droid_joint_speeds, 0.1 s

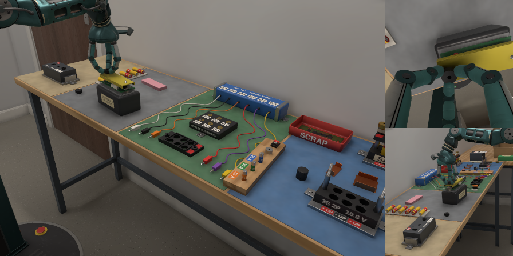R joints -78 22 77 26 -72 134, 134 462 925, 3 -5 -100, 54 -84 6, 19, tips 0 -18 152, 16 9 151, -15 9 152. Torso joints 825. Base. Camera 917 -247 1272, -45 74 -49, 85 53 2

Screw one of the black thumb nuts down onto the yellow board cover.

[-0.13, -0.07, 0.14, -0.69, 0.25, 1.20, 0.97, 0.000, -0.039, 0.020, 0.058, 0.029, 0.028, -0.059, 0.029, 0.030, 0.000, 0.000, 0.000, 0.00]
